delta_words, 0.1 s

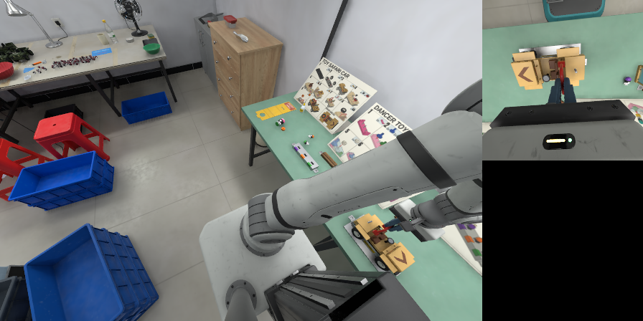R 535 607 126, 1 100 0, -42 0 91, 6. Base. Camera 756, 0 83 56, 100 0 0

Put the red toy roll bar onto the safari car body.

R right 2 down 21 close 6 B500500500
